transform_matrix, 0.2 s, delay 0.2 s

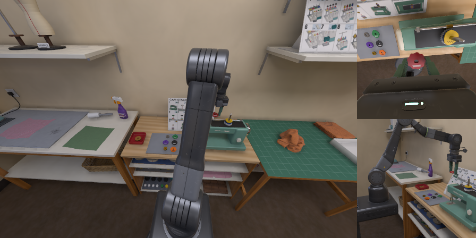R 572 -192 323, -1 0 -100, 1 -100 0, 47. Base. Camera -82 5 776, 79 5 -62, 7 -100 0
matrix: 1.000 0.008 -0.006 0.572 0.008 -1.000 0.003 -0.192 -0.006 -0.003 -1.000 0.323; gripper: 0.047
base: 0.000 0.000 0.000

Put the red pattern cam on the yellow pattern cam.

matrix: 1.000 0.008 -0.004 0.604 0.008 -1.000 -0.002 -0.286 -0.004 0.002 -1.000 0.335; gripper: 0.037
